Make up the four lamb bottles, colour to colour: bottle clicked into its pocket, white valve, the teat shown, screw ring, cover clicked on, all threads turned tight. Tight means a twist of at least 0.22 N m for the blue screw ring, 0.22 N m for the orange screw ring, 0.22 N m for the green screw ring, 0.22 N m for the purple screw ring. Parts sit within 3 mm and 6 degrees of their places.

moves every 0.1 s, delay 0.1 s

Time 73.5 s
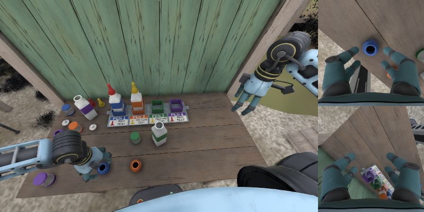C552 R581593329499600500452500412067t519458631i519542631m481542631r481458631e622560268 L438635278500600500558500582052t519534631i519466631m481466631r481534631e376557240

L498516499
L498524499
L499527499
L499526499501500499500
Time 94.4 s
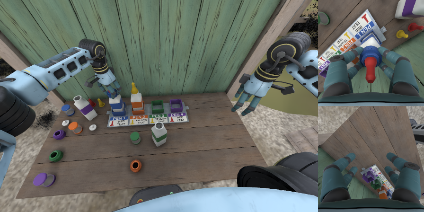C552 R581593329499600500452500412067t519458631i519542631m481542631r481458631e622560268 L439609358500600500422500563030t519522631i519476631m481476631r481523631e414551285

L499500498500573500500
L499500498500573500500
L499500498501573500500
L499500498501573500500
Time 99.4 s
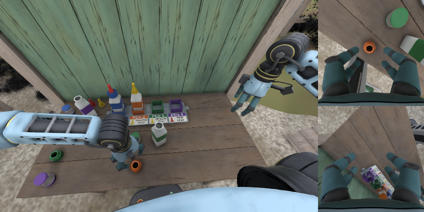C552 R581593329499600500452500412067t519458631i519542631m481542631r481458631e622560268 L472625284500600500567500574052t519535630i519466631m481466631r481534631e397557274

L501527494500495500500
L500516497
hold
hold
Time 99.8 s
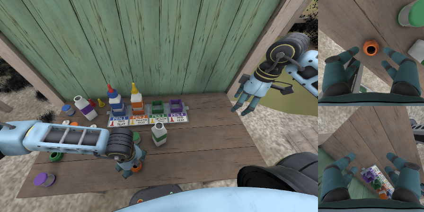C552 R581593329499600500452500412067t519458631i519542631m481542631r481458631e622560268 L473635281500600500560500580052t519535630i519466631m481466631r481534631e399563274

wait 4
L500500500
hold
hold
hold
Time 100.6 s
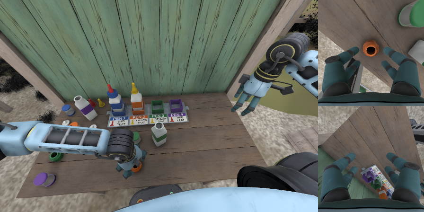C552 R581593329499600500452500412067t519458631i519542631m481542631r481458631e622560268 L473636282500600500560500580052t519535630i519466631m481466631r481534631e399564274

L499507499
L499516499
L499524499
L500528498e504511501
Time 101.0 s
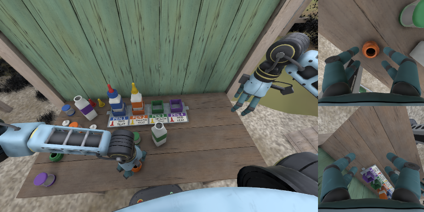C552 R581593329499600500452500412067t519458631i519542631m481542631r481458631e622560268 L473639282500600500559500580052t519535630i519466631m481466631r481534631e399565274

L499526499
L500521499
L499512499
hold
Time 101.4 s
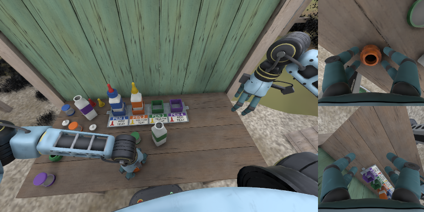C552 R581593329499600500452500412067t519458631i519542631m481542631r481458631e622560268 L473647282500600500560500580052t519535630i519466631m481466631r481534631e401568274

hold
hold
hold
Lt500488500i500512500m500512500r500488500
hold
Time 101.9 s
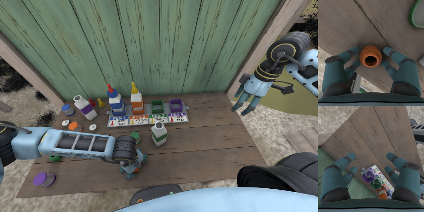C552 R581593329499600500452500412067t519458631i519542631m481542631r481458631e622560268 L473648282500600500560500580051t519534630i519466631m481466631r481534631e401569274

Lt500489500i500511500m500511500r500489500
Lt500498500i500504499m500504499r500495499
Lt500496499i500508498m500508498r500492498
Lt500493498i500513496m500513496r500487496
L500495500r500488496
L499485502500499500500i500511497
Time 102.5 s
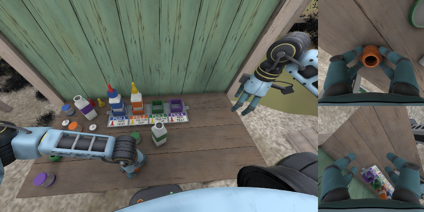C552 R581593329499600500452500412067t519458631i519542631m481542631r481458631e622560268 L473648282500600500560500580031t519524631i519476631m481476631r481524631e401568274

L499473511500493500500m500511497
L498464524500484500500
L497458538500472500500
L497455548500458500500
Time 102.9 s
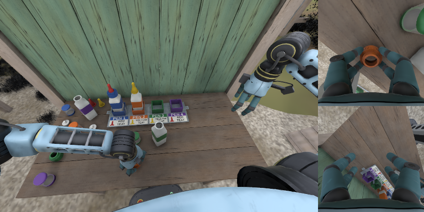C552 R581593329499600500452500412067t519458631i519542631m481542631r481458631e622560268 L473641285500600500553500585031t519524630i519476631m481476630r481524631e400565275

L496453555500448500500e504481507
L496452557500442500500
L496452558501440500500
L496452558501439500500
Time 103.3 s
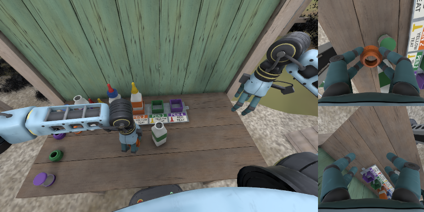C552 R581593329499600500452500412067t519458631i519542631m481542631r481458631e622560268 L472625303500600499502501600031t519524630i519476631m481476630r481524631e401559276

L496452558501440500500
L496453557500440500500
L496453557501440500500
L496453557501439500500
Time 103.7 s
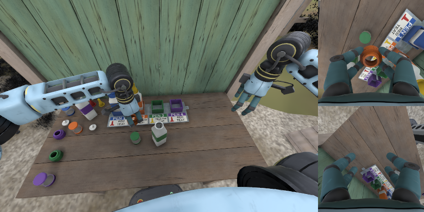C552 R581593329499600500452500412067t519458631i519542631m481542631r481458631e622560268 L470609323500600499436500577031t519524630i519476631m481476630r481524631e406553281

L496453557501440500500
L496454556501442500500
L496458552501449500500
L497465547501459500500
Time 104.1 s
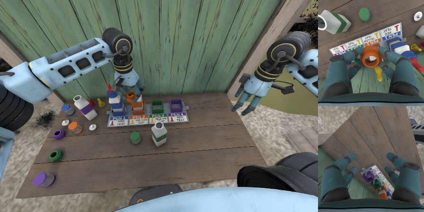C552 R581593329499600500452500412067t519458631i519542631m481542631r481458631e622560268 L469593342500600499402501518031t519524630i519476631m481476630r481524631e418546286

L497476539502471500500
L497489531502482501500
L497500522502490501500
L497511512
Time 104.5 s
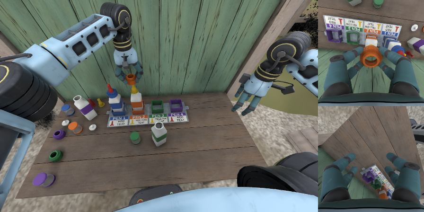C552 R581593329499600500452500412067t519458631i519542631m481542631r481458631e622560268 L468584357501600499403501478031t519524630i519476631m481476630r481524631e433541289

L498513505
hold
L499504499
hold
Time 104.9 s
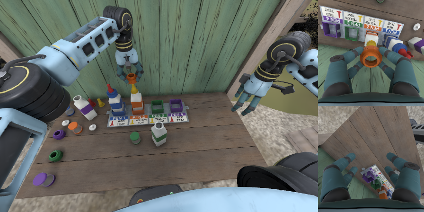C552 R581593329499600500452500412067t519458631i519542631m481542631r481458631e622560268 L467587361501600500403501474031t519524630i519476631m481476630r481524631e438542290

hold
hold
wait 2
L498499497
hold
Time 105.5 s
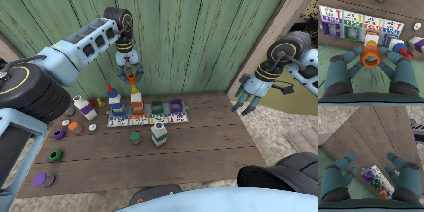C552 R581593329499600500452500412067t519458631i519542631m481542631r481458631e622560268 L467588361500600500403500474031t519524630i519476631m481476630r481524631e438542290

hold
hold
L499505498
L499511498
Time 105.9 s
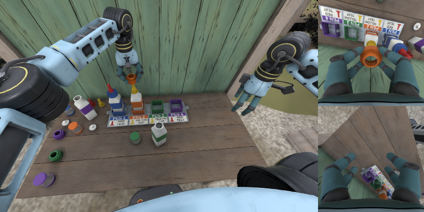C552 R581593329499600500452500412067t519458631i519542631m481542631r481458631e622560268 L467588360500600500403500474031t519524630i519476631m481476630r481524631e437542290

L499519498
L499526498
L498531498
L499533498
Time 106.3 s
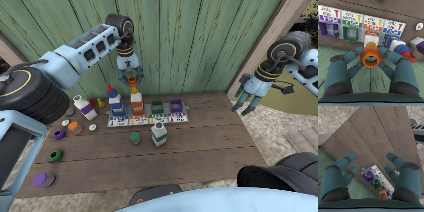C552 R581593329499600500452500412067t519458631i519542631m481542631r481458631e622560268 L467593360500600500403500474031t519524630i519476631m481476630r481524631e436545290

L499530498
L500526498500499500500
L499520498
L499515498500504500500
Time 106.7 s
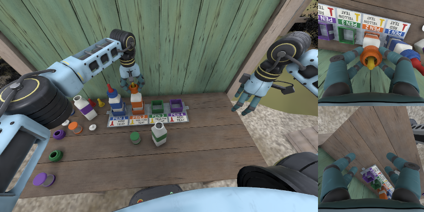C552 R581593329499600500452500412067t519458631i519542631m481542631r481458631e622560268 L467604360500600500403500474031t519524630i519476631m481476630r481524631e435550290

L499508498500524500500
L499503498500546500500
L499501497500563500500
L499501497500570500500
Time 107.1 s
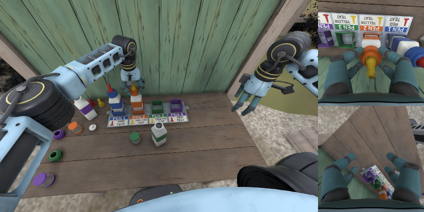C552 R581593329499600500452500412067t519458631i519542631m481542631r481458631e622560268 L467607360500600500400500496030t519523630i519476631m481476630r481524631e435551290

L499501497500573500500
L499501497500573500500
L499501497500573500500
L499501498500573500500
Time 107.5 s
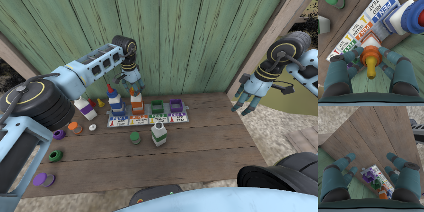C552 R581593329499600500452500412067t519458631i519542631m481542631r481458631e622560268 L467608360500600500429500570030t519523630i519477631m481476630r481524631e435551290

L499501498500574500500
L499501498500574500500
L499501497500574500500
L499501497500573500500
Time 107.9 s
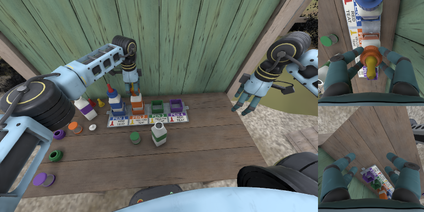C552 R581593329499600500452500412067t519458631i519542631m481542631r481458631e622560268 L467608360500600500506500600030t519523630i519477631m481476630r481524631e436551290

L499501497500573500500
L499501498500573500500
L499501498500574500500
L499501497500574500500
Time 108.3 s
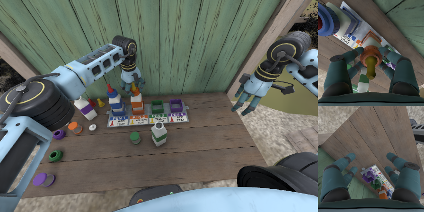C552 R581593329499600500452500412067t519458631i519542631m481542631r481458631e622560268 L467608360500600500578500562030t519524630i519477631m481477630r481524631e435551290

L499501497500574500500
L499501497500574500500
L499501497500573500500
L499501497500573500500
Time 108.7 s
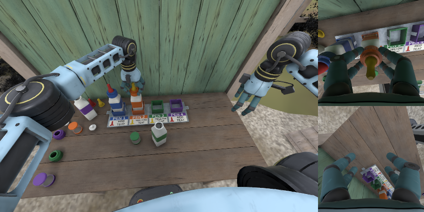C552 R581593329499600500452500412067t519458631i519542631m481542631r481458631e622560268 L467608360500600500598500482030t519523630i519477631m481477630r481524630e435551290

L499501497499573500500
L499501497499570500500
L499500497500550500500
L499500497500528500500
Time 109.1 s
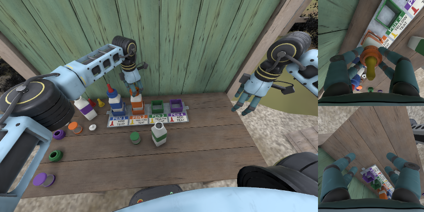C552 R581593329499600500452500412067t519458631i519542631m481542631r481458631e622560268 L467608360500600500552500415030t519523630i519477631m481476630r481524630e435551290

hold
Lt499494498i501511497m501511497r501490498
hold
hold
